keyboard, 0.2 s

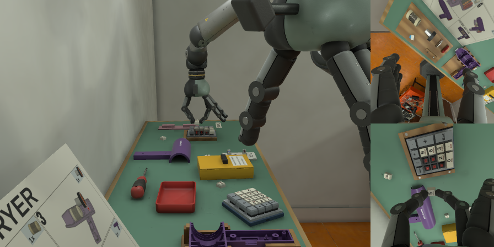R 37 319 1308, 0 100 -1, 99 0 -15, 13, tips 0 -18 145, 23 100 132, 0 13 147, -23 95 135. L 108 104 309, 0 100 0, -59 0 81, 126, tips 0 76 145, 23 -74 147, 0 -74 147, -23 -74 147. Base. Camera 407, -1 25 97, 100 2 0

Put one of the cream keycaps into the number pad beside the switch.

R> d10 f9 w36 q3 x3
